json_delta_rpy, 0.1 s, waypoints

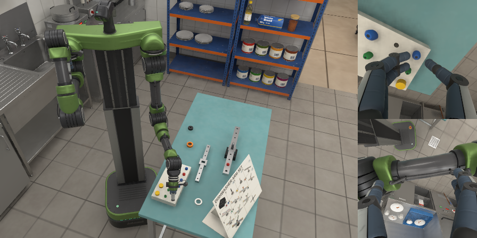R 253 -203 1658, 0 0 -100, 100 0 0, 126, tips 0 -75 146, 12 74 147, -12 74 147. L 543 268 931, 0 0 -100, 99 -17 0, 27, tips 0 23 146, 12 -21 146, -12 -21 146. Base. Camera 1488 93 2451, -72 15 -68, 17 98 3

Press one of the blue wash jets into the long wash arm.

{"right": {"position": {"x": -0.1, "y": 0.5, "z": 0.0}, "rotation": {"roll": 0.0, "pitch": -0.1, "yaw": 0.0}}, "left": {"position": {"x": 0.1, "y": 0.5, "z": -22.8}, "rotation": {"roll": 0.0, "pitch": 0.2, "yaw": 0.0}, "thumb": {"thumb_x": 0.0, "thumb_y": -0.1, "thumb_z": 0.0}, "index": {"index_x": 0.0, "index_y": -0.5, "index_z": -0.1}, "middle": {"middle_x": 0.0, "middle_y": -0.3, "middle_z": 0.0}}, "base": {"forward": 0.5, "left": -0.3, "turn_left": 0.0}}
